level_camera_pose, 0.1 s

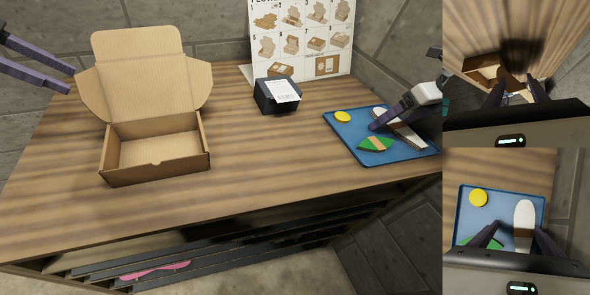R 511 422 448, -6 96 29, 98 0 20, 96. L -364 257 427, 66 71 23, -23 -11 97, 58. Base. Head -3 50. Camera 1262, 0 77 64, 100 0 0
R628606362494596529598500520096 L409564357566571523477489597058 B500500500 E500500

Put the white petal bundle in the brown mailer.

R628605362494596529598500520062 E501500
